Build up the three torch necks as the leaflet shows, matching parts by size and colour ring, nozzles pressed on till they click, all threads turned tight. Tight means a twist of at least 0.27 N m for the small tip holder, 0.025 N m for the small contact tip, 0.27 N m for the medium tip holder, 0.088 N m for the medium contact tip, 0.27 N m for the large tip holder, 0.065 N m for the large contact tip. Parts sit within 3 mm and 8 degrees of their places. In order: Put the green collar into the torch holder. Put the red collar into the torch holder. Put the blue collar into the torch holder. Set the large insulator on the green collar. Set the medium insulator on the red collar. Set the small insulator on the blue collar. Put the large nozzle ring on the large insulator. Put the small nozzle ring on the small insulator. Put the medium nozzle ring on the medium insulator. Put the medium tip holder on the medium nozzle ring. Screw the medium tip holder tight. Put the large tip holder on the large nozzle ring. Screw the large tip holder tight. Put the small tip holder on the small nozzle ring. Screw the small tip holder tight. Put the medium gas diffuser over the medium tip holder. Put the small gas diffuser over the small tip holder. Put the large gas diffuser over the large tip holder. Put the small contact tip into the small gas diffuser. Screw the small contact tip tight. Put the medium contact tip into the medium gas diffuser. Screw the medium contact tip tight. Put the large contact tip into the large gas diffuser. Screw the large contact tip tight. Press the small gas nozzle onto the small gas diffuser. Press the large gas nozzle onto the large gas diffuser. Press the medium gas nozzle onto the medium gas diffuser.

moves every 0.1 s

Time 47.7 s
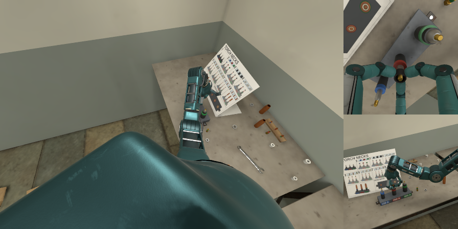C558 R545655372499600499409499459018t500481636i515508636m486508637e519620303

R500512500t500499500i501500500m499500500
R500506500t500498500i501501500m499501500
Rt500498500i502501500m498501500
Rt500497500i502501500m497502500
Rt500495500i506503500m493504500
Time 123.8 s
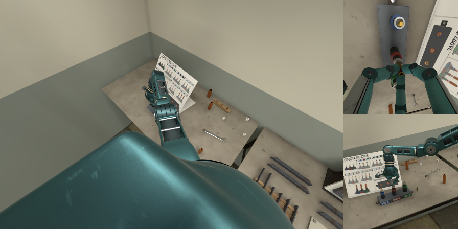C558 R478671377525597504595475518006t500488652i510506652m491505653e494605314

R501500502501559500500
R501500502501559500500
R501500502501558500500
R502500502500554500500
R501500501501543500500
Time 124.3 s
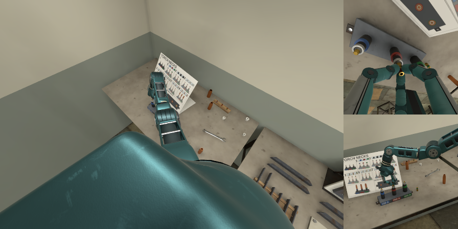C558 R478671378517597482567475430006t500489652i510506652m491505653e494609311

R501500501501524500500
Rt500507496i491495495m511493493
Rm511493493
Ri490494494m511492492
Rt500505498i493496497m508495496
Rt500501500i498499499m502499499
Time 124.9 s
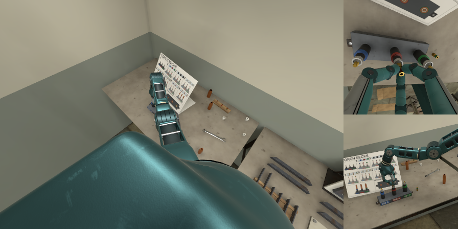C558 R478671378511597479543476413006t500489652i510506653m490506653e494610310

R500499500500497500500t500499500i501500500m499500500
R500500500500491500500t500498500i501501500m499501500
R500500499499482500500t500498500i502501500m499501500
R499500499499466500500t500497500i502501500m499501500
R499500498500452500500i502501500m498501500
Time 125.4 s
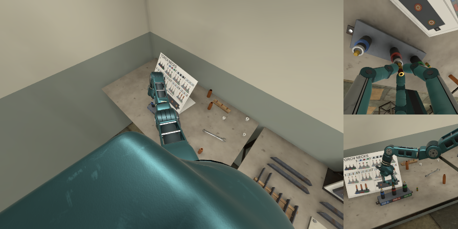C558 R478671378517597482566476429011t500486652i512507653m488507653e494609311

R499500498500447500500t500499500i502501500m497502500
R500500498500446500500t500499500m498501499
R500500498499446500500
R500500498499446500500i501501500
R500499499499445501500
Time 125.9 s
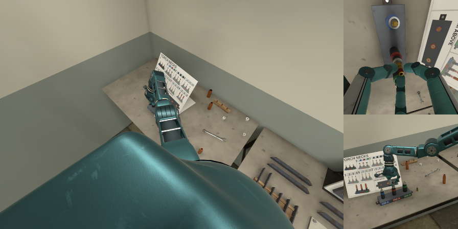C558 R478671377525597505595475519016t500484652i514508653m486508652e494606313

R501499499500446501500t500503500i496498499m503498500
R501500498500450500500m504498500
R501500498499458500500t500504501i495497500m504498500
R500499499499473500500t500504500i496498500m504498500
Rt500500501i500500501m504498500
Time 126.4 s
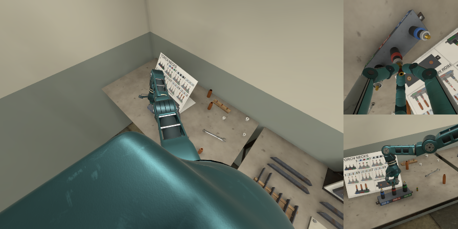C558 R478671377512597521551476583008t500487653i510506653m489506653e494601316

R500500500500505500500t500502499i497499499m503499499
R500500501500520500500t500505497i493496496m507496496
R500501501500537499500t500508496i490494494m509495494
R499500502500549499500t500507497i491495495
R499500502501554500500t500507497i491494495
